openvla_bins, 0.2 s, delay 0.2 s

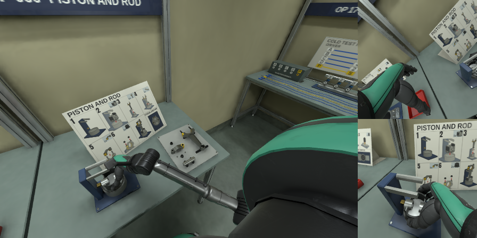R -264 229 512, -53 81 25, -53 -55 64, 70, tips 15 4 124, 21 89 125, 4 89 125, -13 84 121, -28 84 109. L -441 140 238, -2 76 65, 54 55 -63, 96, tips 15 12 123, 21 -106 124, 4 -106 125, -13 -107 122, -28 -104 102. Base. Camera 582, 2 -76 -65

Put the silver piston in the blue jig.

128 128 128 128 128 128 236 128 120 128 128 134 128 128 135 128 128 137 128 128 135 126 128 128 128 128 128 128 255 128 128 128 128 128 128 128 128 128 128 128 128 128 128 128 128 128 128
